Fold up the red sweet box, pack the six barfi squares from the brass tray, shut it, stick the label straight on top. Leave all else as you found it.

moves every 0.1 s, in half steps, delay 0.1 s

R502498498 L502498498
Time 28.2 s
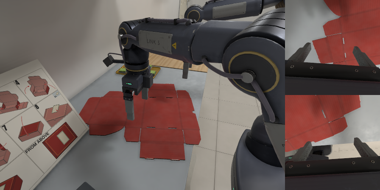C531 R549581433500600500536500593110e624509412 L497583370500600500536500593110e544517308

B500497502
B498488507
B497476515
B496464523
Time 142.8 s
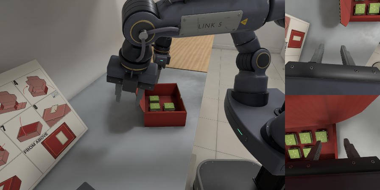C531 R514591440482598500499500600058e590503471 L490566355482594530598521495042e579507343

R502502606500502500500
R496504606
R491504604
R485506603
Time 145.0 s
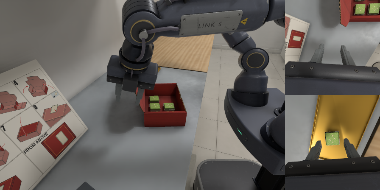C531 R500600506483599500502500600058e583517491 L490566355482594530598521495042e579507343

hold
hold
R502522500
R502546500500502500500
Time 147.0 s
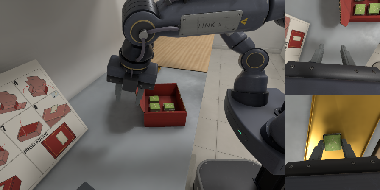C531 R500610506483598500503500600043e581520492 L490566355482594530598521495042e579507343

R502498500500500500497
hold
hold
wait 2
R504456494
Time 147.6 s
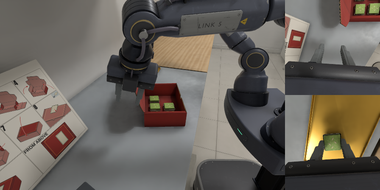C531 R500610506483598500503500600043e581520492 L490566355482594530598521495042e579507343

R509420486500498500500
R520420461500480502500
R534448434500458500500e540470496
R545468412500446500500
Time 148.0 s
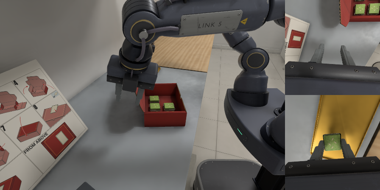C531 R503598501482598499493500600043e588513490 L490566355482594530598521495042e579507343

R549478406500444500500
R551482401500442500500
R553480397500438498500
R553480397500438498500
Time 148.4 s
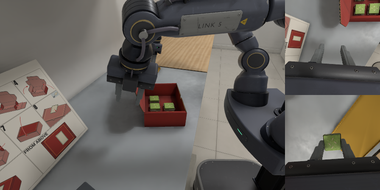C531 R513594482484598492454500589043e596507488 L490566355482594530598521495042e579507343

R551482401500442500500
R547484398500442500500
R539486398498442500500
R530488395498442498500
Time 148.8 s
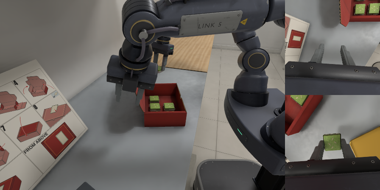C531 R523590461489599487422499562043e600504486 L490566355482594530598521495042e579507343

R524490391500440500500
R516494393500442500500
R514500395500444500500
R509510410500450500500
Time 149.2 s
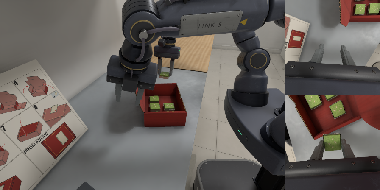C531 R527589439496599484403500524043e594506482 L490566355482594530598521495042e579507343

R508524428500456500500
R504542454498476500500
R503556474498492500500
R503566490
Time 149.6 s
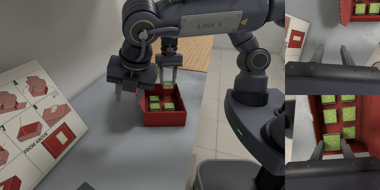C531 R528595426500599483400500500043e586509479 L490566355482594530598521495042e579507343

R502566498
R502560500
R502546502500500500509
R502526502
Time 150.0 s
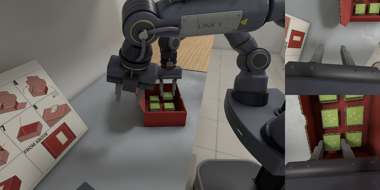C531 R528609425500598483400500499043e580513479 L490566355482594530598521495042e579507343

hold
hold
hold
hold
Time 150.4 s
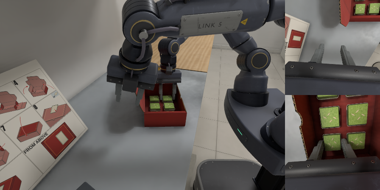C531 R528611425501598483400500499052e580513479 L490566355482594530598521495042e579507343

hold
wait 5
R502456502
R502414504500500502491
R499396510
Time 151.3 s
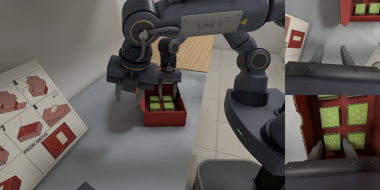C531 R528605425500599483400500499052e584511479 L490566355482594530598521495042e579507343

R499406524
R492420544498500500500
R487430563496500502500
R484436579494500504500
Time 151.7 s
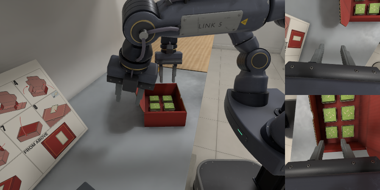C531 R526587432499598482400499499043e592506482 L490566355482594530598521495042e579507343

R484442583494500504500
R481442587496500504500
R480444585496500506500
R476450573496500506500
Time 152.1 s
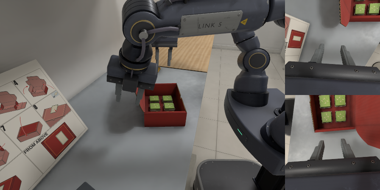C531 R522575449496597478400496499043e599505487 L490566355482594530598521495042e579507343

R467456556496500504500 L504498504
R456468534496500504500 L511500521498496494500
R445480517496500504500e452528507 L520502541499494488500
R434490495496500504500 L525502555499492486500
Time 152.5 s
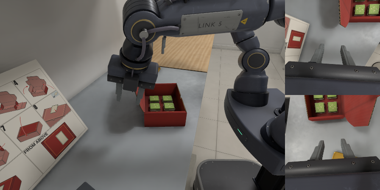C531 R514567459493596475400493499043e594509489 L491566358484594530598518497042e579507345

R425498478496500504500 L523502551501492486500
R420500466496500504500 L516500533
R426502466496500504500 L507500510500498496500
R453502478498500504500 L504498500
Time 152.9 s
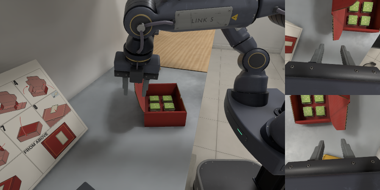C531 R499566455492595471400491500043e579517485 L495567366490595529599511501042e580506348

R484500493
R500498500
hold
hold
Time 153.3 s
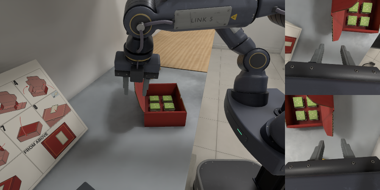C531 R494567454490595471401490500043e577518484 L495567366490595529599510501042e579506348

hold
hold
L502498498
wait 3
R505510486 L503512512
R507522474 L507524524e499500516
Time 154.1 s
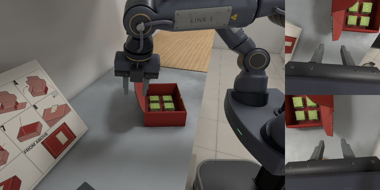C531 R494567453490595471401490500043e577518484 L495567367490595529599510501042e579506348

R508530468 L508530532e499500520
R508526470 L508526530e499500514
R507518480 L505518518e496502492
R504504492 Le495504472
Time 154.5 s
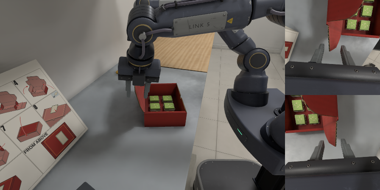C531 R496573447490595471401490499043e578517483 L496573373490595529600510501042e579506350

Le494506462
L502498500e494508460
L502498500e492510462
Le492512464
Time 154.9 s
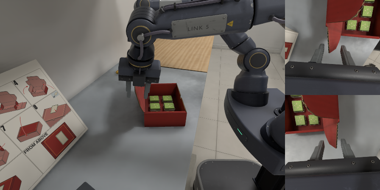C531 R496573447490595471401490500043e578517484 L496573373490595529599510501042e579507342

Le492514464
Le490514465
Le490516465
Le488518465
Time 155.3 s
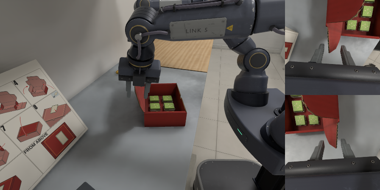C531 R496573447490595471401490500043e578517484 L496573373490595529599510501042e577510334

R504500500500500500460 L504500500500502500460e490518467
R512498501500500498460 L512498501500502500460e497510478
R520498499500500498460 L520498499500500498460
R524496499500500498460 L526496499
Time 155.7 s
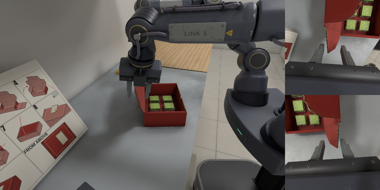C531 R497573447491595471400491500026e579517484 L498573373491595529600510501042e577511329

R526496499500500498500 L526496499500500496500
R526498499500500496500 L526496501500500496472
R524498501500504498500 L524498501500496496500
R528498497498526500500 L528498501504472500500
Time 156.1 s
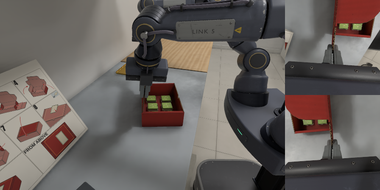C531 R502573447493595471400493501002e582514485 L502573373493596529600507502002e580509329

R532500496496552504500 L532498504506448502500
R534500492494568504500 L536498508506432504500
R533502490494570504500 L533500512506430504500
R529502485494570504500 L529502516508430504500
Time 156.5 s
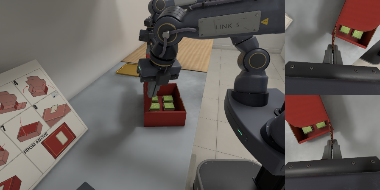C531 R508573446478594473410491542002e595506485 L509573374478594526590509543002e593502328

R529502481494570504500 L527502517508432504500
R527502479492570504500 L525502519508432504500
R525502477492568506500 L523502521508432504500
R521502475492566504500 L521502523508432504500
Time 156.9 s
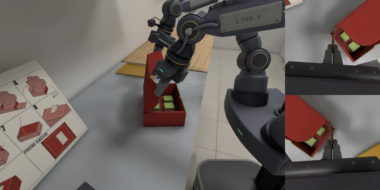C531 R513574442464592483442492581002e605500481 L514574378464592517558508581002e601498331

R517502475490566503500 L519502525510432505500
R515504473490568505500 L515502527510432505500
R513504475489566509500 L513504527512436509500
R517510479489550515500 L517508521509448515500
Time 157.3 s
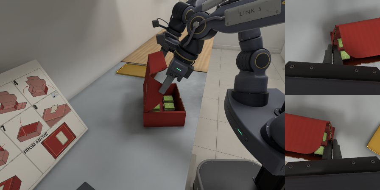C531 R516575437455589496486497599002e608498476 L517575383454589504513503599002e603496337

R521516487493532524500 L521514513507466524500
R526520493496518534500 L526520505504482532500
R528524499498506536500 L528522499502494536500
R526526501500502536500 L526524497500498534500
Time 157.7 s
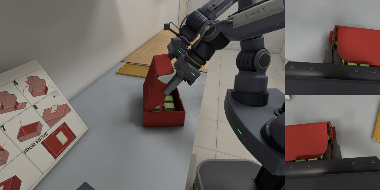C531 R521579436436577500501500600002e615496475 L521579385436577499498499600002e609494340

R522526501500502534500 L522524499500498532500
R520526501500502532500 L518524499500498532500e495498520
R520526501500502532500 L520524499498498532500
R518524501498500530500 L518522499500498530500
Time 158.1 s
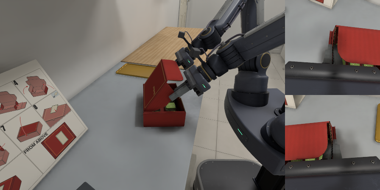C531 R525584436420560500501500600002e615495473 L525584385420560499498499600002e609494344

R512516499499500518500 L512512501501500520500
hold
hold
hold
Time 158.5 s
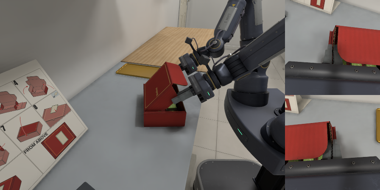C531 R526586435415553500501501600002e612496472 L526586385415553499499499600002e607494347

R502500500500500500500
hold
L502496500
L502496500
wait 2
R500500498500500500514
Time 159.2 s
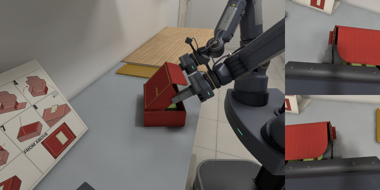C531 R526586436415553500500501600002e612496473 L526586385415553499499499600002e607494347

R500500498500500500512
hold
hold
hold
hold
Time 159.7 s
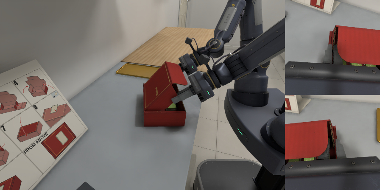C531 R526586435415553500500501600014e611496472 L526586385416553499499499600002e607494346

R518486501
R548466503 L502498500
R564454503506496496540
R554456507517486487540
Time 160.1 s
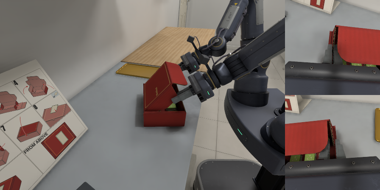C531 R532582436415553500500501600014e622495477 L526586385416553499499499600002e607494347

R538460508527478479540
R528462509529474477540
R526466507529472477540
R524466507531472476538
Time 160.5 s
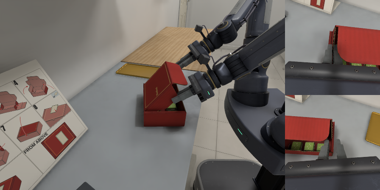C531 R540574438423564498484484597031e637498484 L527586385415553499499499600002e607494347

R520466503536466472500
R514464497538460468500
R505464486536452466500
R495468474532446464500
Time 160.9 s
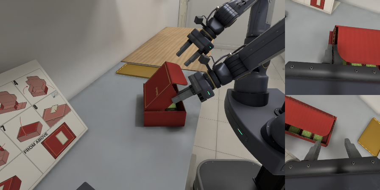C531 R543567438438579498456468584062e637498485 L527586385415553499499499600002e607494347

R488472467530446464500
R484476465528448465500
R478478459528446465500
R476486459526446465500
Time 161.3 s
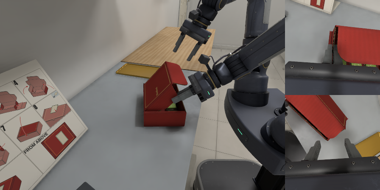C531 R540561431461592497422469554062e624495477 L527586385416554499499499600002e607494347

R469496450520444463500
R465508444512446463500
R465522446508452464500
R471532450506458470500
